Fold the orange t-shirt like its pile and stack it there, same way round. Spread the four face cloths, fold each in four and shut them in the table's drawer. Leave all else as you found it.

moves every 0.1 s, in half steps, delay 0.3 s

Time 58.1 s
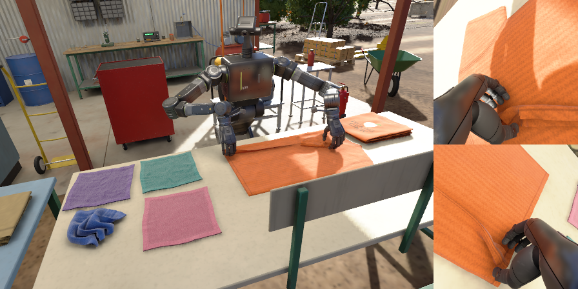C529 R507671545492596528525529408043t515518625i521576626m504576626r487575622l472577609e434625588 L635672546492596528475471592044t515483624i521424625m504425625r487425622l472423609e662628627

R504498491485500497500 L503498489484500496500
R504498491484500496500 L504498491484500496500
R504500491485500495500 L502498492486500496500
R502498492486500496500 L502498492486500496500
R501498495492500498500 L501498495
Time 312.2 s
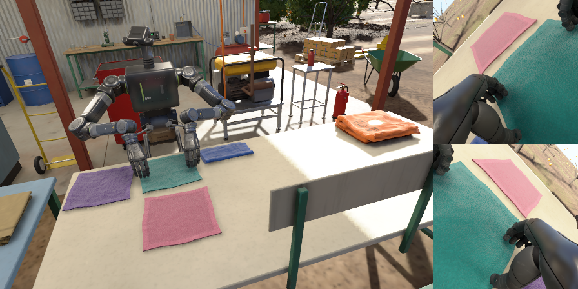C529 R403673508501600498547498412065t515507624i521587625m504587625r487587622l472589609e318636559 L457674523500600499493501600064t515493625i521414625m504413625r488413622l472411609e506640608

L501506502
hold
hold
Rt500503500i500497500m500497500r500497500l500497500 Lt500498499i500504500m500503500r500503500l500503500
Rt500506500i500495500m500495500r500495500l500495500 Lt500496500i500506500m500505500r500505500l500506500
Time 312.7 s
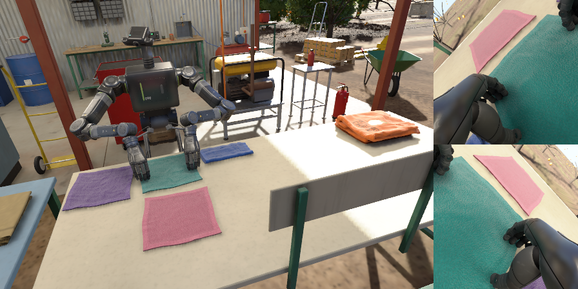C529 R403675508501600499547498412065t515507624i521587625m504587625r487587622l472589609e318637560 L456676523500600498493502600064t515493625i521414625m504413625r488413622l472411609e506641608

Rr500495500l500495500 Lt500495500
Ri500495500m500495500r500495500l500495500 Lt500494500i500506500m500505500r500505500l500505500
Rt500505500i500495500m500495500r500495500l500495500 Li500505500m500505500r500505500l500505500
Rt500505500i500495500m500495500r500495500l500495500 Lt500495500i500505500m500505500r500505500l500505500
Rt500505500i500495500m500495500r500495500l500495500 Lt500494500i500505500m500505500r500505500l500505500
Rt500505500i500495500m500495500r500495500l500495500 Li500505500m500505500r500505500l500505500
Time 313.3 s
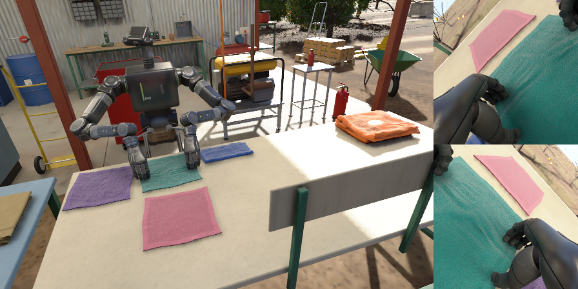C529 R403675508501600499547498412056t515510624i521581625m504582625r487581622l472582609e318637559 L456676523500600498493502600056t515491624i521420625m504419625r488419622l472419609e505641608

Rt500505500i500495500m500495500r500495500l500495500 Lm500504500r500505500l500505500
R498506501t500505500i500495500m500495500r500495500l500495500 Lt501495500i500504500m500504500r500505500l500505500
Rt501505500i500495500m500495500r500495500l500495500 Lt501495500i500504500m500504500r500505500l500505500
Rt501505500i500495500m500495500r500495500l500495500 Lt501494500i500504500m500504500r500505500l500505500
Rt501506500i500495500m500495500r500495500l500495500 Lt500494500i500504500m500504500r500505500l500505500
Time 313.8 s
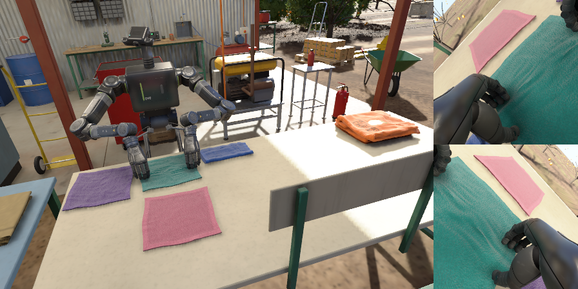C529 R403675508501600499547498412047t514513624i521575625m504575625r487574622l472575609e318637559 L456676523500600498493502600047t514487624i521426625m504425625r488426622l472426609e505641608

Ri500494500m500495500r500495500l500495500 Li500504500m500504500r500505500l500505500
Rt500506500i500494500m500495500r500495500l500495500 Lt500495500i500505500m500504500r500505500l500505500
Rt500506500i500494500m500495500r500495500l500495500 Lt501495500i500505500m500504500r500506500l500505500
Rt500506500i499494500m500495500r500495500l500495500 Lt501495500i500505500m500504500r500506500l500505500
Rt500506500i499493500m500495500r500495500l501495500 Lt501494500i500505500m500504500r500506500l500505500
